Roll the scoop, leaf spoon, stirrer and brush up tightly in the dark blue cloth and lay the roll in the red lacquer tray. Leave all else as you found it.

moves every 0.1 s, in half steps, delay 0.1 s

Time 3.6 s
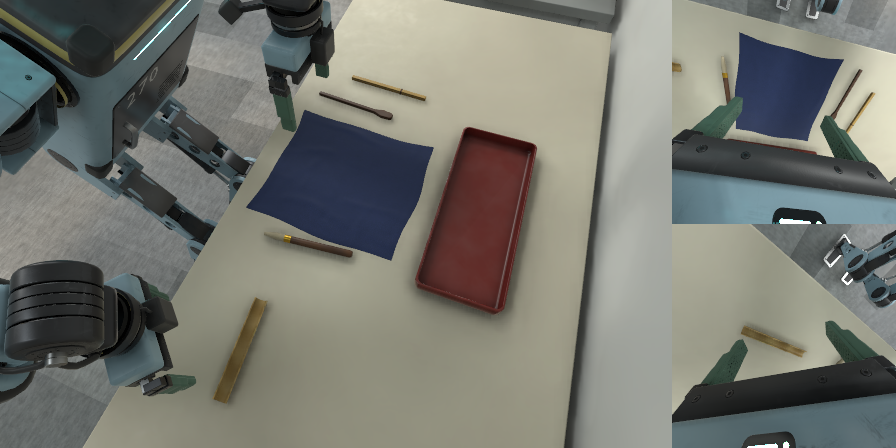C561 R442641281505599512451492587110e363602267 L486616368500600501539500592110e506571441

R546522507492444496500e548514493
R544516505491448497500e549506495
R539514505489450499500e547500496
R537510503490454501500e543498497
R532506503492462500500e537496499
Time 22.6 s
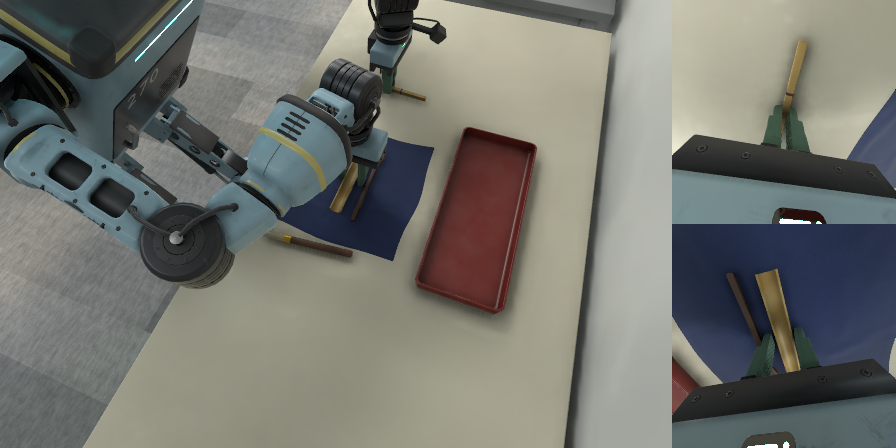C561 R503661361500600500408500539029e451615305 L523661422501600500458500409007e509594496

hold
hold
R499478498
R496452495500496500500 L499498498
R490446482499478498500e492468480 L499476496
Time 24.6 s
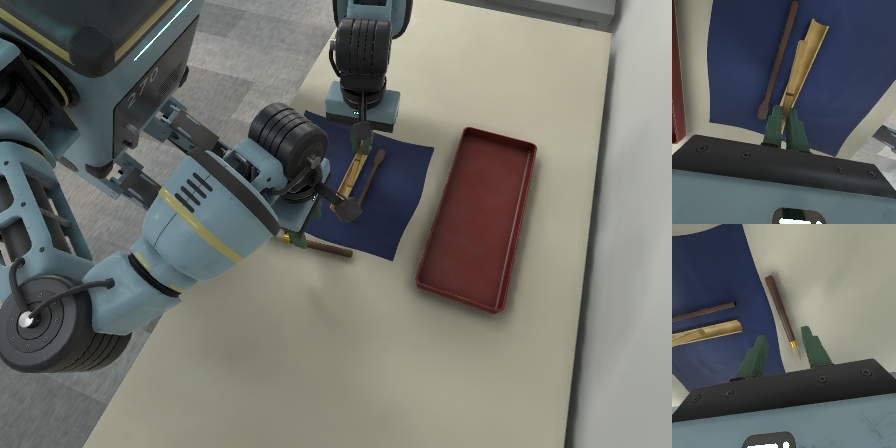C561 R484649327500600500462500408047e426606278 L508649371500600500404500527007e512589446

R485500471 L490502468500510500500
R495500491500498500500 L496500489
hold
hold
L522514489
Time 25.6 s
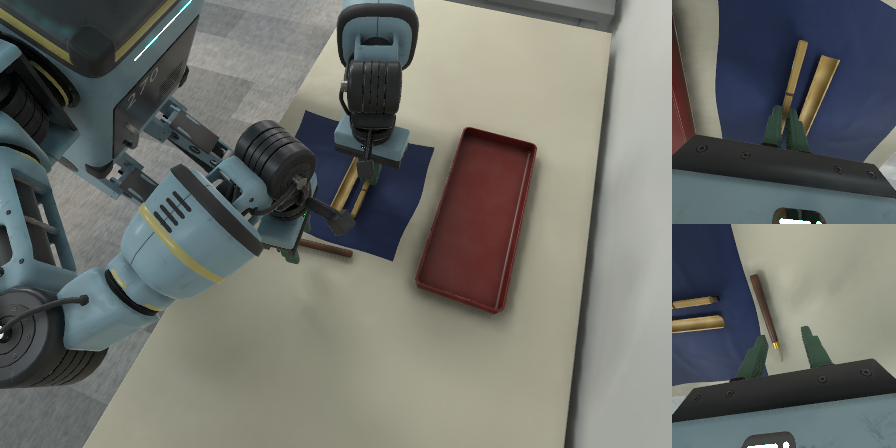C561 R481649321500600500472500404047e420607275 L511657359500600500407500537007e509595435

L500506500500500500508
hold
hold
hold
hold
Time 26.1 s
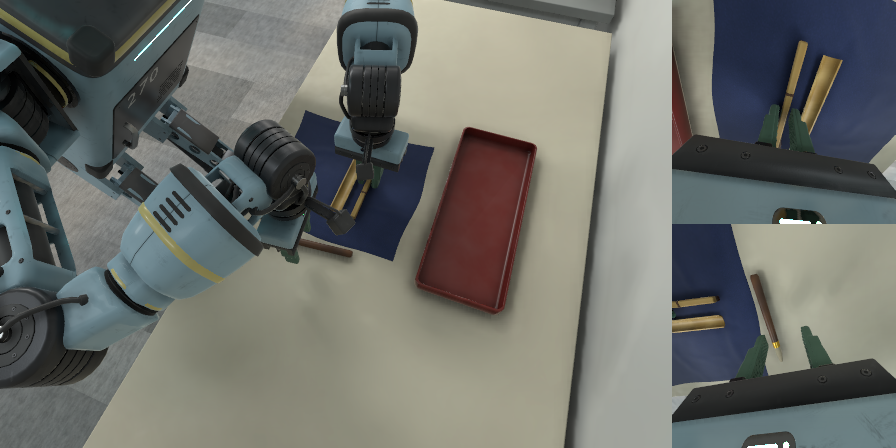C561 R480649321500600500472500404047e420607275 L511659359500600500407500538015e509596435

L506472505
L515446514
R500500500 L540444540
L567460567500500500505
L584476581
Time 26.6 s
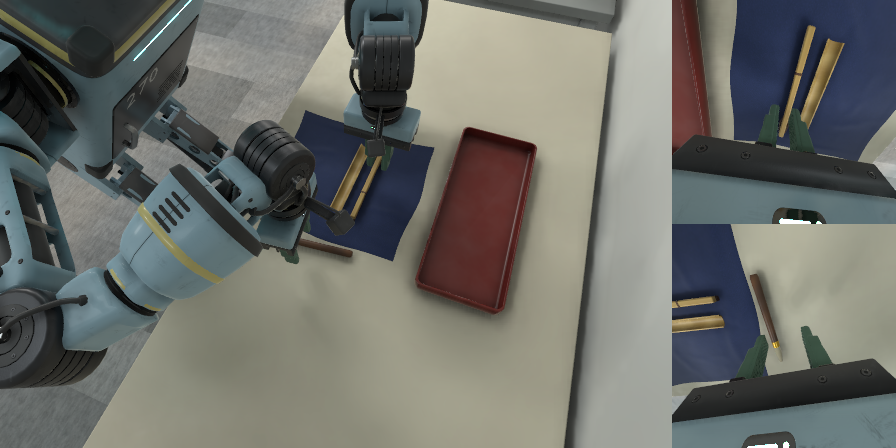C561 R480649321500600500472500404047e420607275 L517649365500600500407500538015e511592440

L587492584500500500510
L587502584e510500566
L584504583e507498556
L569502568
L551502551
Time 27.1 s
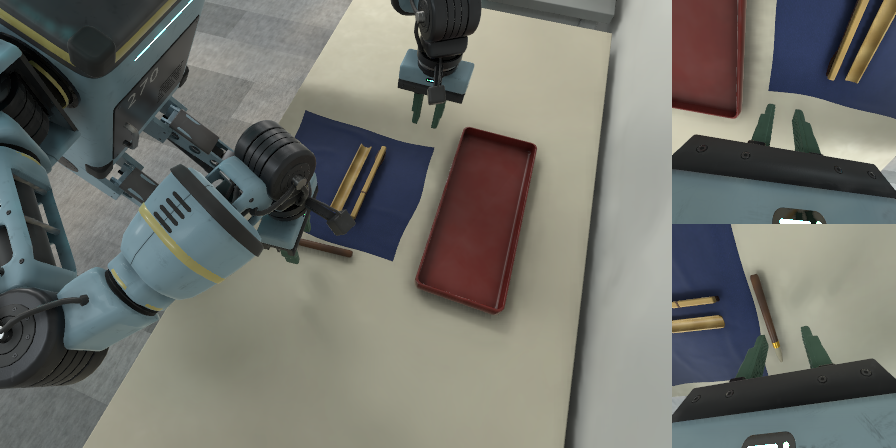C561 R481649321500600500472500404047e420607275 L540647387500600500407500538025e514591458

L527504527
hold
hold
hold
R503524518500500500477
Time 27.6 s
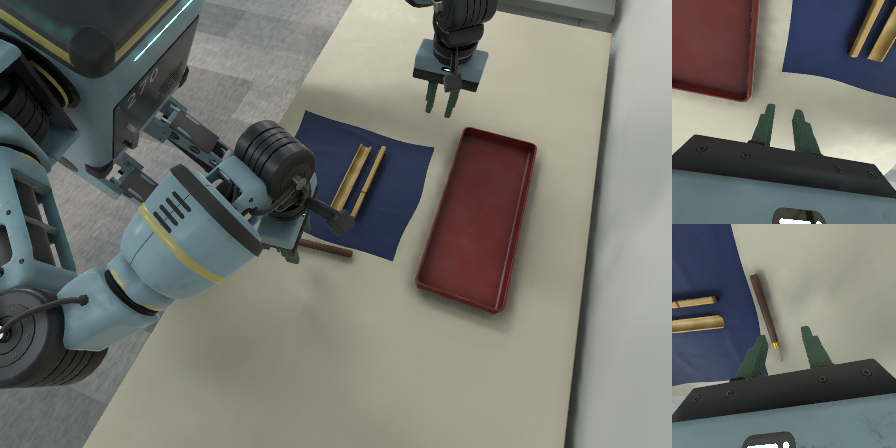C561 R481649321500600500472500404047e420607275 L545648392500600500408500538025e514591462

R508550533500502500476
R507558529
R502550514
R501534504
R501520502
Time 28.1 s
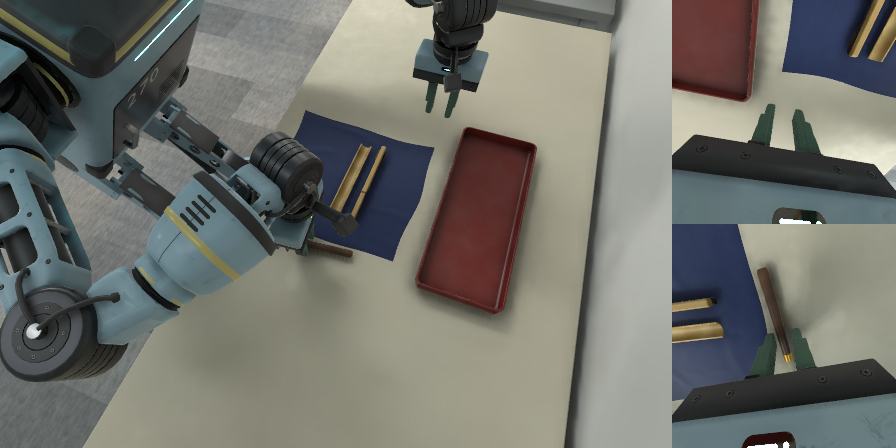C561 R482661327500600500471500404023e423612277 L545648392500600500407500538025e514591462

R500508500
hold
R500506500500500500477
hold
hold
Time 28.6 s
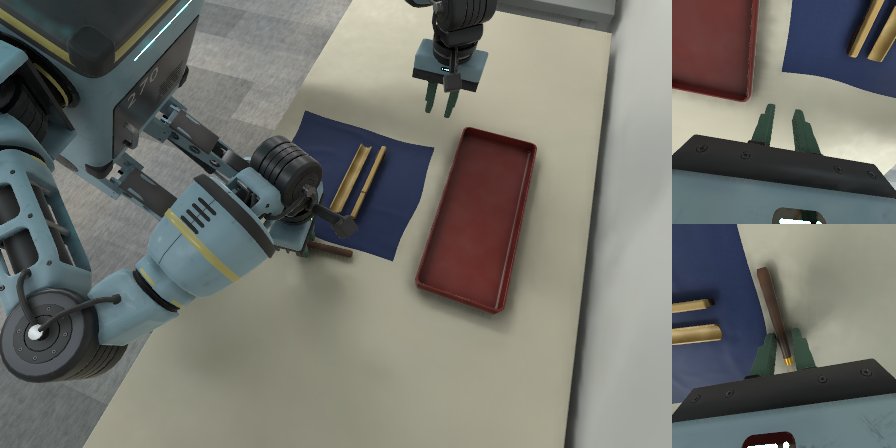C561 R482662327501600500471501404016e423613277 L545648392500600500407500538025e514591462

hold
hold
hold
hold
hold
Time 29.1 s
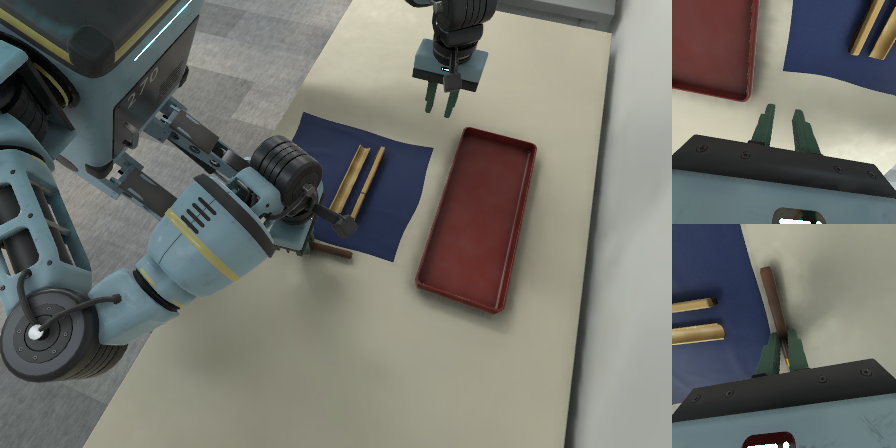C561 R482662327501600500471501404012e423613277 L545648392500600500407500538025e514591462

R500480500e504482499
R503456503499504503500
R514450517500524500500
R522462531500546500500
R531470539501560502500
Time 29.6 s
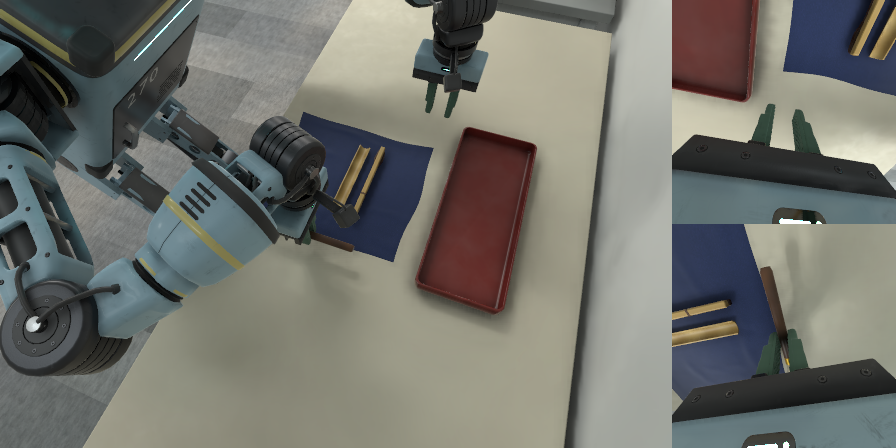C561 R484654329500600500460500408012e425609278 L545648392500600500407500538025e514591462

R535476539501562502500
R533484540500562500500
R530490537500562500500
R530494535502562499500
R530498535502564499500e533498532
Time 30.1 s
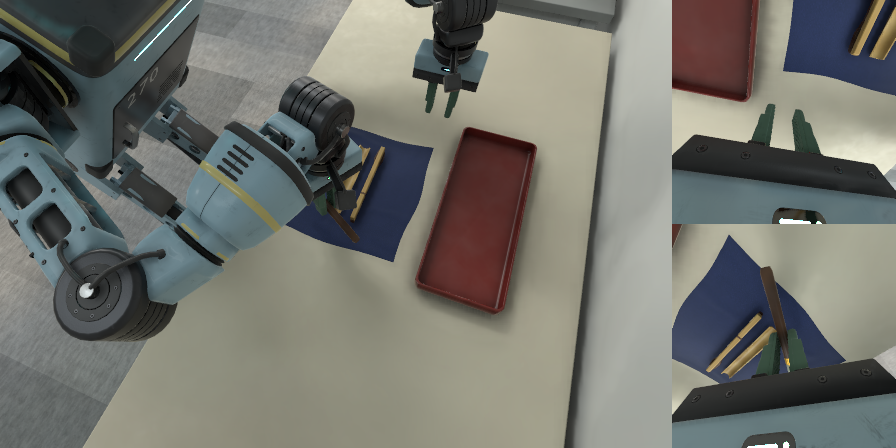C561 R493649339500600500416500445012e437608286 L545648392500600500407500538025e514591462

R528502535500564500500e530496530
R530502535500562500500e531498532
R530502535500562500500e529502533
R530504535500562500500e528502535
R530502535500562500500
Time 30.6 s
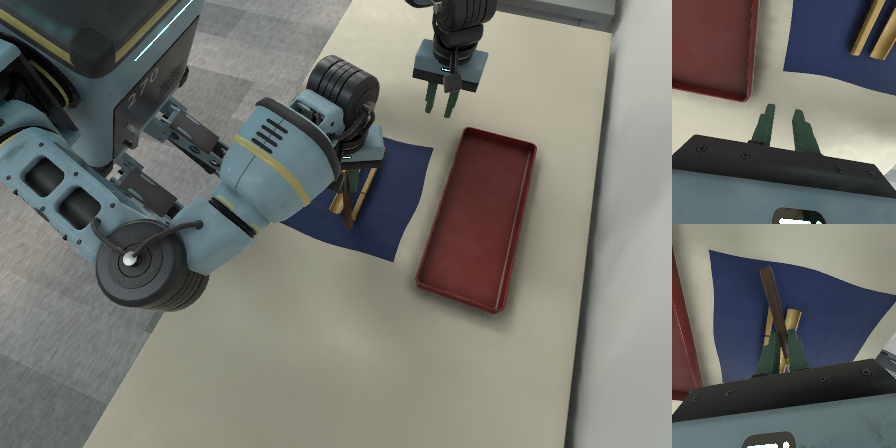C561 R501649349500600500400500501012e445608295 L545648392500600500407500538025e514591462

R528504535502560499500
R531504539502542499500
R530502537500522500500
R520500525
R507500508499502498500
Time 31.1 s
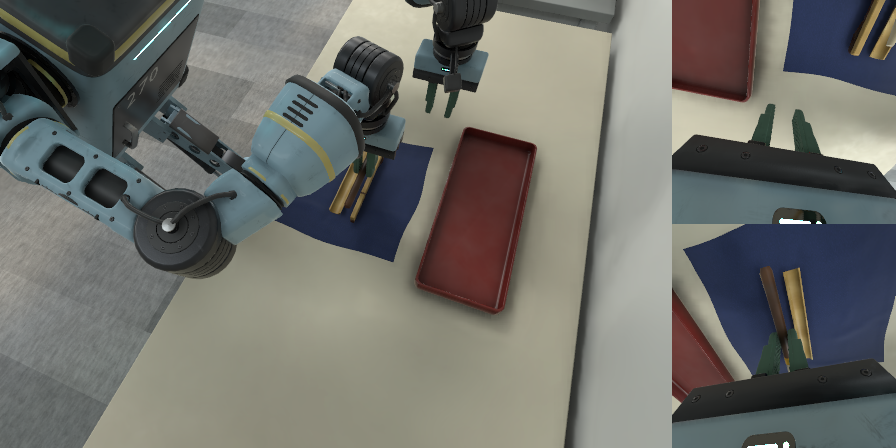C561 R509650358500600500408500538012e453608306 L545648392500600500407500538025e514591462

hold
hold
R478514509
R459530517501498502500
R466538513
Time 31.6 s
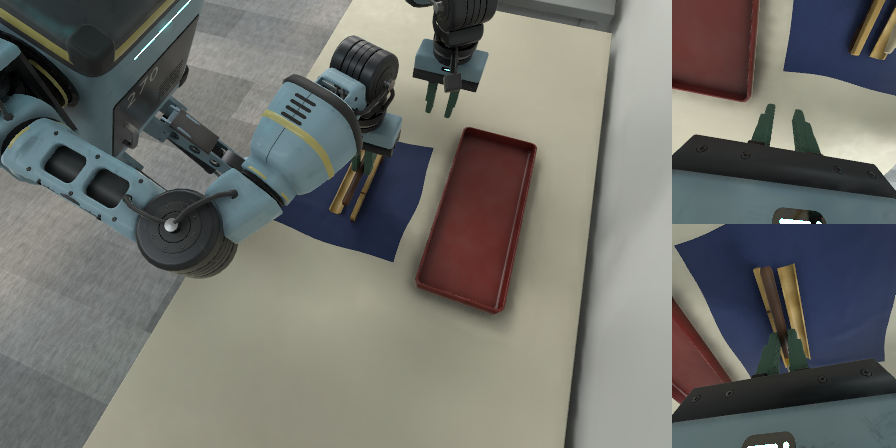C561 R506652360500600500408501539012e453609306 L545648392500600500407500538025e514591462

R485538505
R496528501
R500514500500500500510
R500504500500500500508
hold
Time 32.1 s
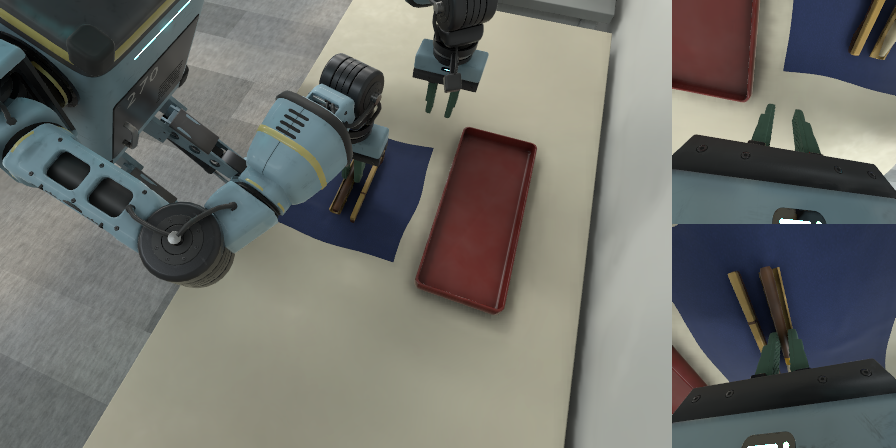C561 R503659361500600500408500538021e451614305 L545648392500600500407500538025e514591462

hold
hold
hold
R501478497 L488506460
R507456489 L476512422
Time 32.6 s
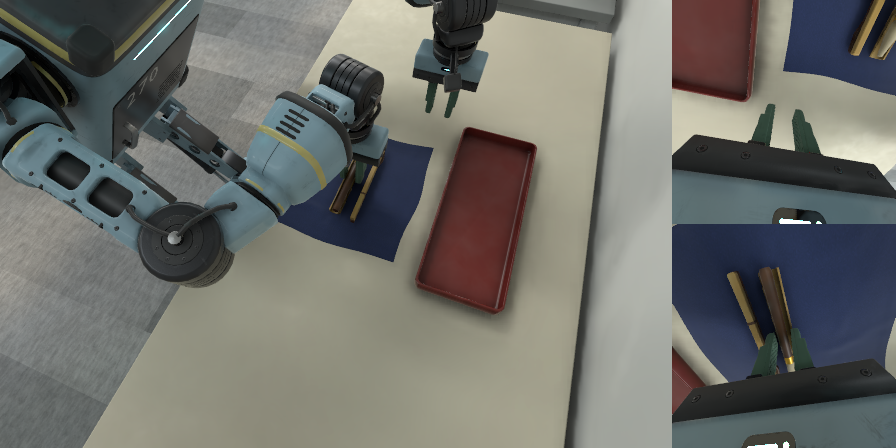C561 R503659361499600500407499538020e451614305 L545648392500600500407500538025e514591462

R520454458e497466484 L473512420
R534468427500500500503 L481510445
R541484410 L492506473
R544496407499498498506
R546502406
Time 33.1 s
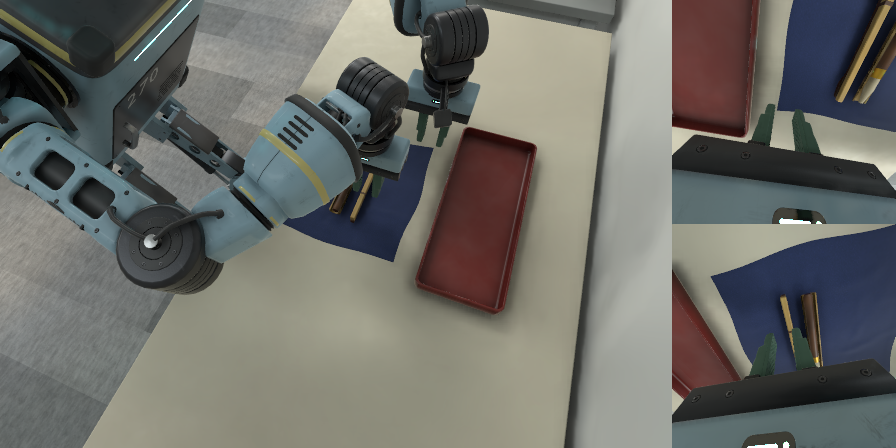C561 R510650345499600500407499538026e449608300 L540650377500600500407500538025e513593448

R543504409500500500500
R534504427
R524504449
R513502475
hold
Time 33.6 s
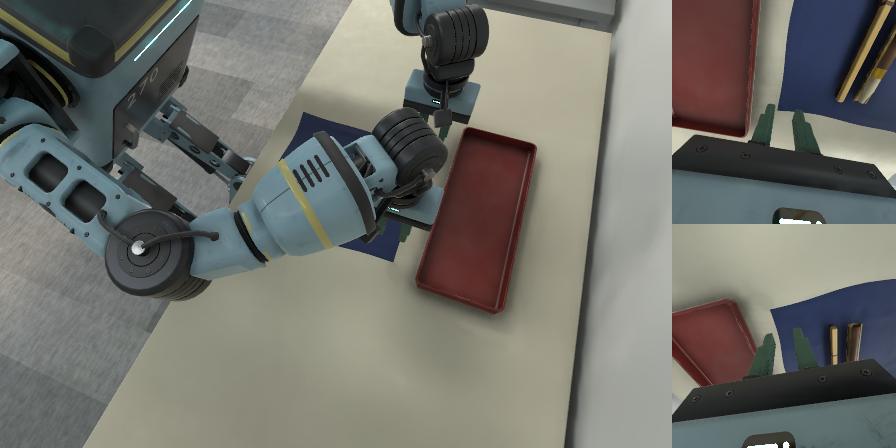C561 R519651326499600500407499538026e448607298 L540651377500600500407500538025e513593448

hold
hold
R500500500
hold
R501512497 L499512496
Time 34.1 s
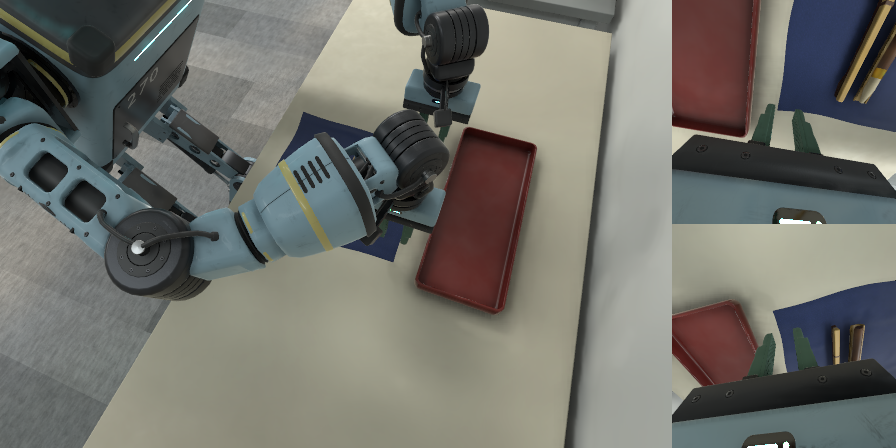C561 R519651325500600500407500538026e448607298 L540650377500600500407500538025e513593448

R502532493 L500532492500498500500
R502546493500502500500 L500546492
R503544495e495514497 L501546496
R501534497 L499534498
R500522500 L500522500
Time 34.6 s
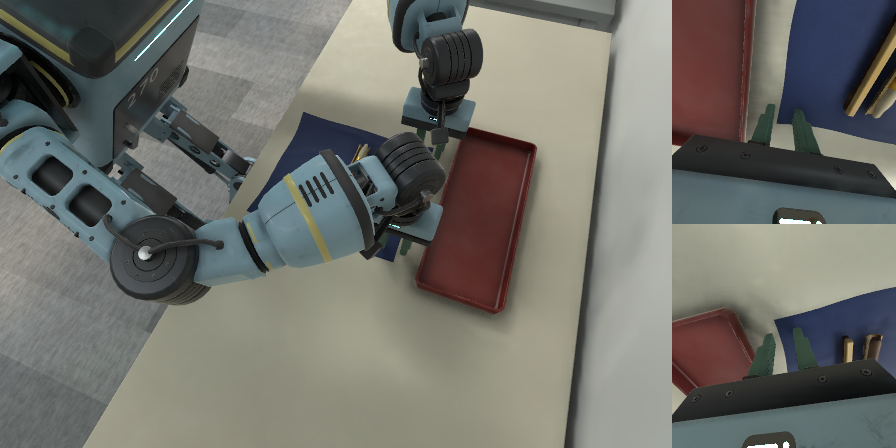C561 R519660324500600500408500538026e447610298 L540660375500600500407500537025e513597447

R498512501 L500510500
L500508500
R500508500500500500474 L500508500500500500474
hold
hold
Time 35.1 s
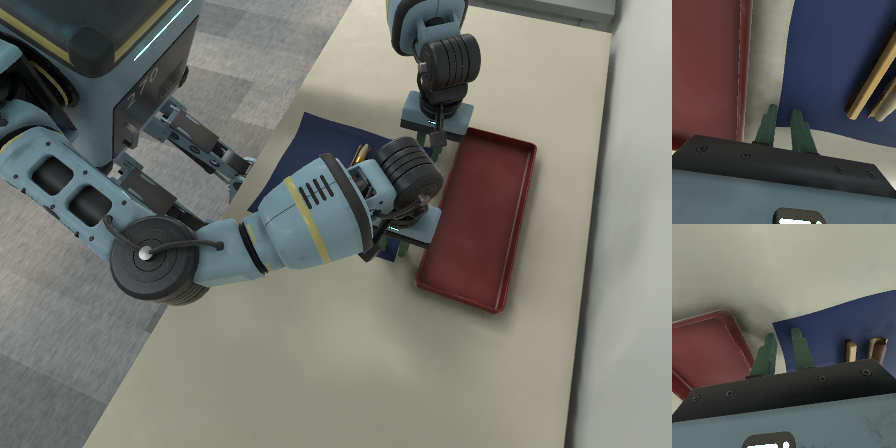C561 R519661324500600500408500538015e447611298 L540661375500600500407500537013e513598446

hold
hold
hold
hold
hold
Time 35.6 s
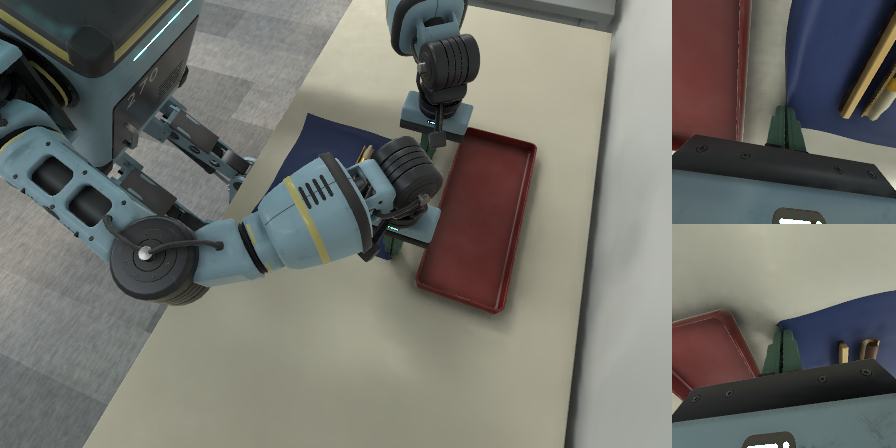C561 R519661324500600500408500538002e447611298 L540661375500600500407500537001e513598446

R485484505 L487484506
R468462512 L473462513
R455448516 L458446519
R444452522 L444450524
R436462524 L436462524e502470535
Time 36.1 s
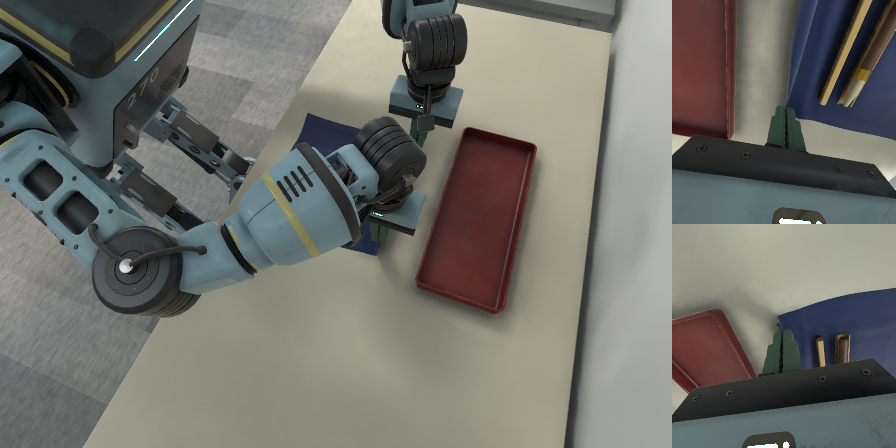C561 R514655327501600500408501538002e444609294 L534654378501600500407501537001e514594451

R432474525 L435476527
R434494525 L437496526
R441514525 L441514525
R446524521e478512482 L446524521
R452528519 L452526519501500502500
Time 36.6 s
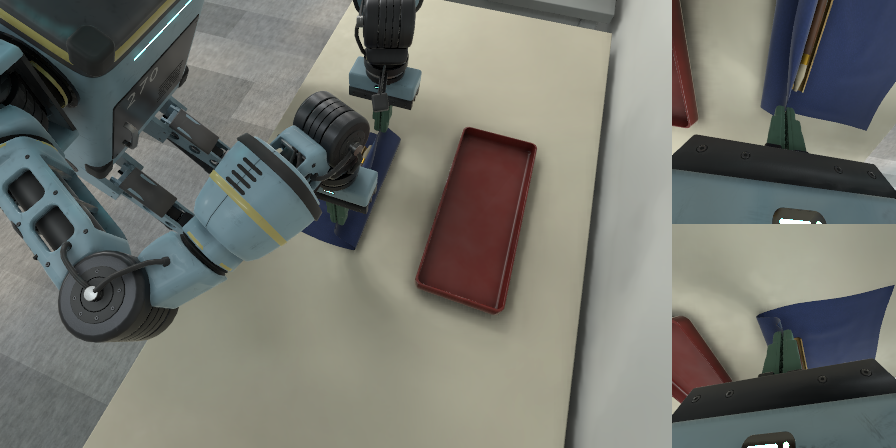C561 R495651334501600500408501538002e437610287 L516650385501600500407501537001e514590461

R459530517 L460528514
R470532511 L470532511
R483530505 L481532508
R492528502500500500513 L492528502500500500513
R498518501 L498516501
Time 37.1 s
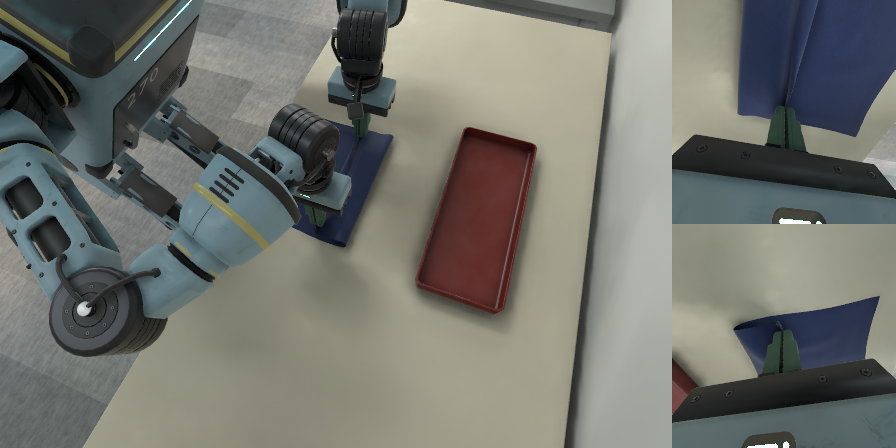C561 R487659337500600500408500538002e432614284 L508658388500600500407500537003e515594464

L500506500
hold
R500496500 L500496500
R493476504 L492476502
R480456508500500500507 L480456508500500500507e498470507
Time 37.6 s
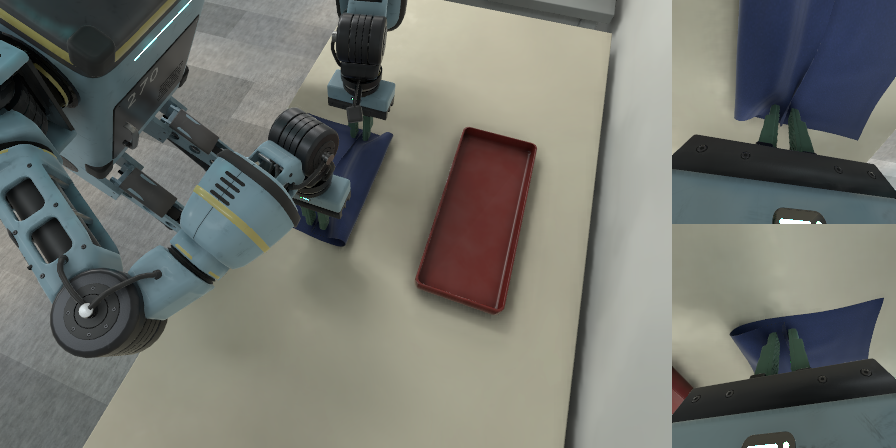C561 R487660337500600500408500538015e432615284 L508659388500600500407500537014e515595464

R452458519 L452458519
R425472529500500500505e485480484 L425472529500500500504
R414484533e483484484 L415482535
R418488532e486490490 L418486532
R427494529e492496496 L427494529
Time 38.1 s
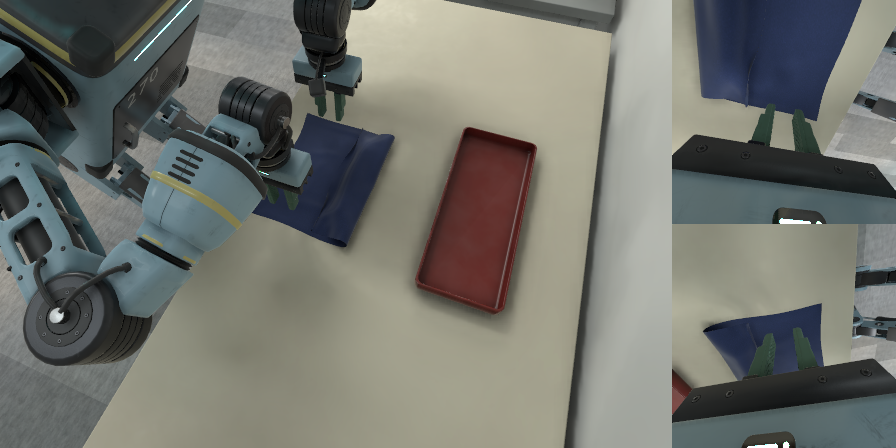C561 R471651344501600500408501538026e429611281 L491650395501600500407501537025e514589467

R440500523 L442502522
R467502515 L467502515501500502500
R489502505
hold
hold
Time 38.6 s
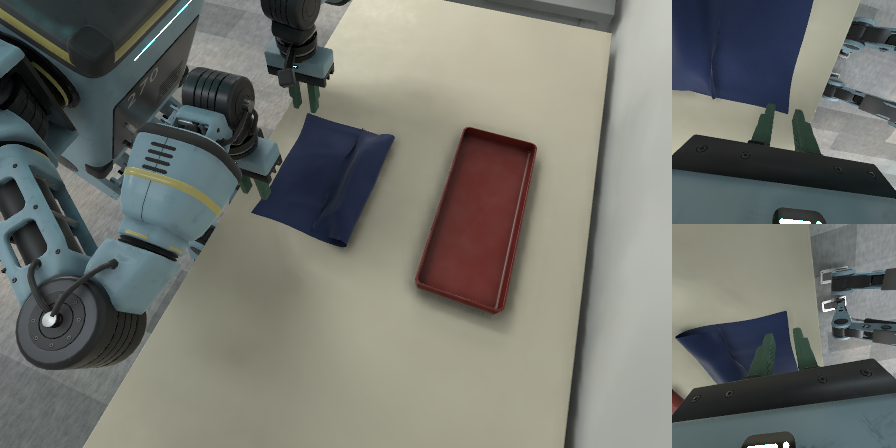C561 R461651348501600500408501538026e428611280 L481650399500600500407500537025e514588468

R500522500501498502500 L494524500
R498544501 L490546501
R500550500500498500500 L492550500
R500540500 L497540499
R500528500 L500528500e502510499
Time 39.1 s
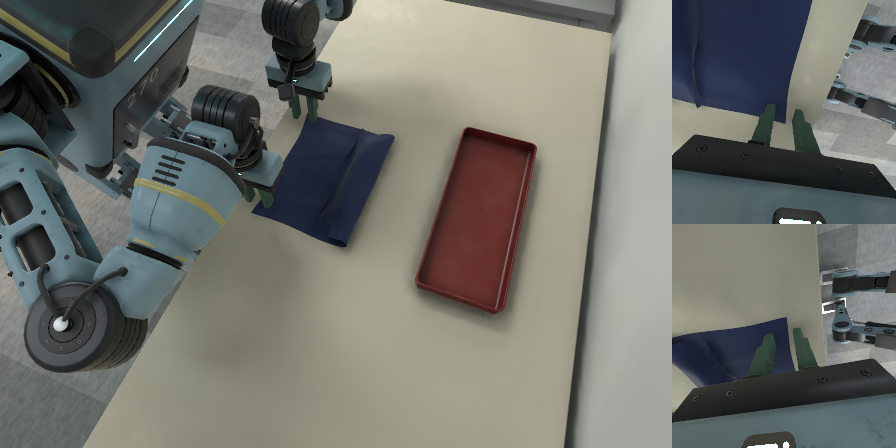C561 R460659348500600500407500537026e427615280 L480659399500600500407500537025e515593467

R502516499 L500516500
R499510498 L500508500
R499510498501500502474 L500508500501500502474
hold
hold
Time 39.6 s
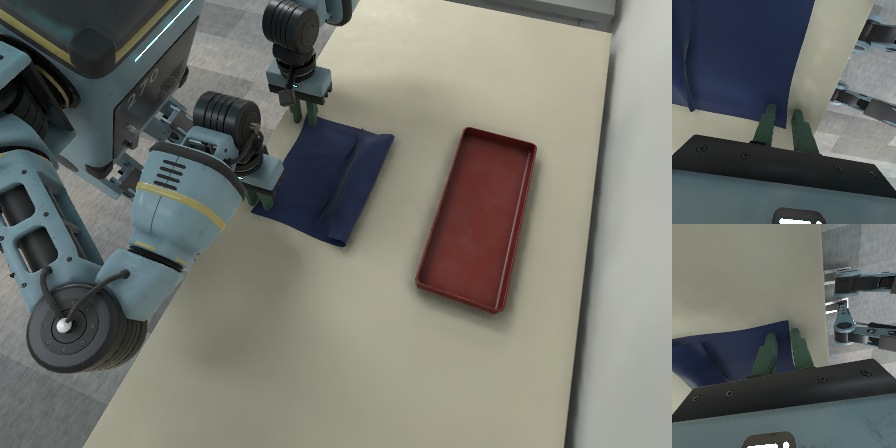C561 R461661348501600500407501537014e426617280 L480661399500600500407501537016e515594466

hold
hold
hold
hold
hold
